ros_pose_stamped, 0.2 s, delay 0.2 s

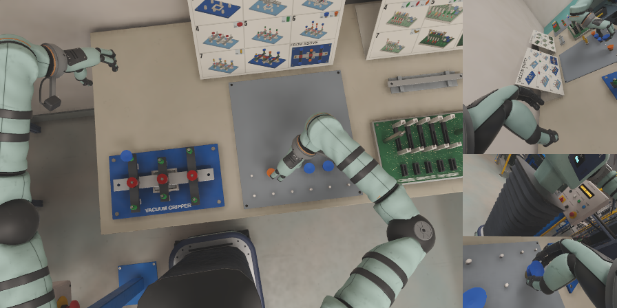R 404 -285 74, 0 0 -100, -51 86 0, 21, tips 13 22 104, 21 56 106, 4 56 105. L 662 121 296, 0 0 -100, -49 87 0, 50, tips 13 -8 105, 20 -71 106, 5 -71 106. Base. Camera 308 -125 1042, 17 -2 -99, -15 -99 0
right_pose: {position: {x: 0.4040, y: -0.2853, z: 0.0735}, orientation: {x: 0.264, y: -0.965, z: 0.002, w: 0.000}}
right_gripper: {position: 0.0214}
right_thumb: {thumb_x: 0.0128, thumb_y: 0.0223, thumb_z: 0.1040}
right_index: {index_x: 0.0208, index_y: 0.0562, index_z: 0.1055}
right_middle: {middle_x: 0.0043, middle_y: 0.0564, middle_z: 0.1046}
left_pose: {position: {x: 0.6616, y: 0.1211, z: 0.2961}, orientation: {x: -0.252, y: 0.968, z: 0.001, w: 0.002}}
left_gripper: {position: 0.0500}
left_thumb: {thumb_x: 0.0126, thumb_y: -0.0081, thumb_z: 0.1046}
left_index: {index_x: 0.0203, index_y: -0.0706, index_z: 0.1055}
left_middle: {middle_x: 0.0054, middle_y: -0.0707, middle_z: 0.1056}
base: {forward: 0.0000, left: 0.0000, turn_left: 0.000}

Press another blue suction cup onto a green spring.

right_pose: {position: {x: 0.3959, y: -0.1922, z: 0.1000}, orientation: {x: 0.292, y: -0.956, z: 0.000, w: 0.000}}
right_gripper: {position: 0.0064}
right_thumb: {thumb_x: 0.0156, thumb_y: 0.0487, thumb_z: 0.0936}
right_index: {index_x: 0.0181, index_y: 0.0399, index_z: 0.1003}
right_middle: {middle_x: 0.0043, middle_y: 0.0431, middle_z: 0.0994}
left_pose: {position: {x: 0.6618, y: 0.1218, z: 0.2959}, orientation: {x: -0.253, y: 0.968, z: 0.000, w: 0.002}}
left_thumb: {thumb_x: 0.0127, thumb_y: -0.0078, thumb_z: 0.1046}
left_index: {index_x: 0.0203, index_y: -0.0712, index_z: 0.1055}
left_middle: {middle_x: 0.0054, middle_y: -0.0712, middle_z: 0.1057}
